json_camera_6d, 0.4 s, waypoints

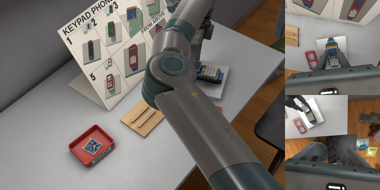R 432 -206 949, 5 63 78, 80 -49 34, 128. L 170 -107 1102, 5 63 78, 35 -74 57, 41. Camera 1673, -5 -62 -78
{"right": {"position": [0.432, -0.206, 0.949], "rotation": [-0.593, -0.610, 0.525, 0.804, -0.487, 0.342], "gripper": 0.128}, "left": {"position": [0.170, -0.107, 1.102], "rotation": [-0.935, -0.246, 0.256, 0.352, -0.741, 0.572], "gripper": 0.041}}

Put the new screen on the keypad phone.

{"right": {"position": [0.432, -0.205, 0.948], "rotation": [-0.593, -0.610, 0.525, 0.804, -0.487, 0.342], "gripper": 0.128}, "left": {"position": [0.168, -0.104, 1.103], "rotation": [-0.934, -0.244, 0.259, 0.353, -0.738, 0.575], "gripper": 0.031}}
